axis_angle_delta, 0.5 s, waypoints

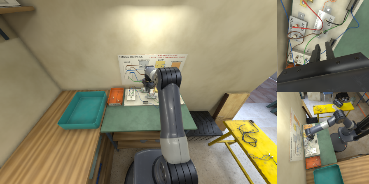R 643 66 120, 0 0 -100, -76 -65 0, 18. Base. Head 0 45. Camera 23 154 728, 71 0 -71, 0 -100 0

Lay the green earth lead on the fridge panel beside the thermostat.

position: 1.0 0.6 0.0; rotation: 0.00 -0.01 1.00 31.4
base: 0.0 0.0 0.0
head: -0.2 0.0
